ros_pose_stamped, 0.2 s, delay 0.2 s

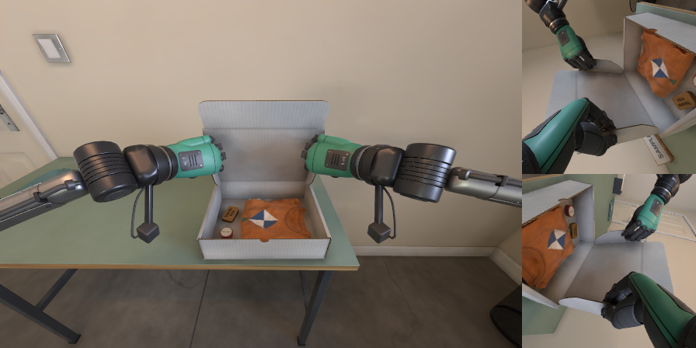R 578 -138 215, 88 -16 -44, 21 98 7, 0, tips 15 39 124, 21 53 125, 4 54 125, -12 53 122, -28 53 109. L 576 124 213, 88 12 -45, -17 98 -7, 0, tips 15 -38 125, 21 -51 125, 4 -51 126, -13 -51 122, -29 -51 110. Base. Head 0 22. Camera 185 0 442, 83 0 -56, 0 -100 0
right_pose: {position: {x: 0.5780, y: -0.1375, z: 0.2151}, orientation: {x: 0.107, y: 0.842, z: -0.025, w: 0.528}}
right_gripper: {position: 0.0000}
right_thumb: {thumb_x: 0.0151, thumb_y: 0.0393, thumb_z: 0.1244}
right_index: {index_x: 0.0207, index_y: 0.0531, index_z: 0.1247}
right_middle: {middle_x: 0.0035, middle_y: 0.0536, middle_z: 0.1252}
right_ring: {ring_x: -0.0122, ring_y: 0.0533, ring_z: 0.1220}
right_little: {little_x: -0.0281, little_y: 0.0531, little_z: 0.1092}
left_pose: {position: {x: 0.5762, y: 0.1235, z: 0.2132}, orientation: {x: -0.094, y: 0.847, z: 0.014, w: 0.523}}
left_gripper: {position: 0.0000}
left_thumb: {thumb_x: 0.0148, thumb_y: -0.0377, thumb_z: 0.1245}
left_index: {index_x: 0.0212, index_y: -0.0511, index_z: 0.1251}
left_middle: {middle_x: 0.0042, middle_y: -0.0514, middle_z: 0.1259}
left_ring: {ring_x: -0.0134, ring_y: -0.0510, ring_z: 0.1219}
left_little: {little_x: -0.0292, little_y: -0.0507, little_z: 0.1097}
base: {forward: 0.0000, left: 0.0000, turn_left: 0.000}
head: {pan: 0.002, tilt: 0.382}

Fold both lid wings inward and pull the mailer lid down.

right_pose: {position: {x: 0.5717, y: -0.1375, z: 0.2093}, orientation: {x: 0.108, y: 0.827, z: -0.019, w: 0.552}}
right_thumb: {thumb_x: 0.0169, thumb_y: 0.0530, thumb_z: 0.1201}
right_index: {index_x: 0.0205, index_y: 0.0501, index_z: 0.1237}
right_middle: {middle_x: 0.0038, middle_y: 0.0506, middle_z: 0.1238}
right_ring: {ring_x: -0.0117, ring_y: 0.0479, ring_z: 0.1193}
right_little: {little_x: -0.0275, little_y: 0.0518, little_z: 0.1089}
left_pose: {position: {x: 0.5706, y: 0.1233, z: 0.2067}, orientation: {x: -0.099, y: 0.833, z: 0.004, w: 0.545}}
left_thumb: {thumb_x: 0.0172, thumb_y: -0.0531, thumb_z: 0.1192}
left_index: {index_x: 0.0210, index_y: -0.0477, index_z: 0.1239}
left_middle: {middle_x: 0.0042, middle_y: -0.0476, middle_z: 0.1237}
left_ring: {ring_x: -0.0122, ring_y: -0.0457, ring_z: 0.1194}
left_little: {little_x: -0.0272, little_y: -0.0477, little_z: 0.1087}
head: {pan: -0.001, tilt: 0.384}
